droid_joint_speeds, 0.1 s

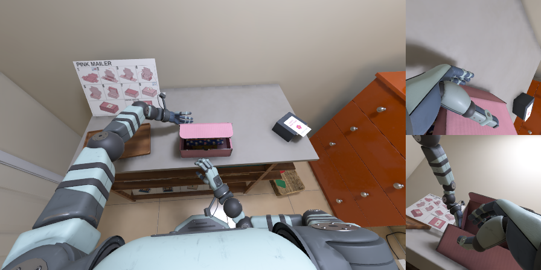R joints 12 36 89 111 -61 -9 -140, 362 0 892, 65 65 -40, 53 -1 85, 36, tips 13 15 104, 17 63 105, 3 64 105, -10 64 102. L joints 73 14 88 31 39 -44 16, 638 23 908, -6 -100 0, -36 2 93, 81, tips 12 11 103, 18 -87 105, 3 -89 105, -10 -90 102. Torso joints 775. Base. Head -4 56. Camera 125 -5 1496, 56 -4 -83, -7 -100 0

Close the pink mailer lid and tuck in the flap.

[0.18, 0.13, -0.01, -0.04, -0.04, -0.43, 0.04, 0.55, 0.000, 0.000, 0.000, 0.000, 0.000, 0.000, 0.000, 0.000, 0.000, 0.000, 0.000, 0.000, 0.00, 0.00, 0.00, 0.00, 0.00, 0.00, 0.00, 0.00, 0.000, 0.000, 0.000, 0.000, 0.000, 0.000, 0.000, 0.000, 0.000, 0.000, 0.000, 0.000, 0.000, 0.000, 0.000, 0.00, 0.00, 0.00]
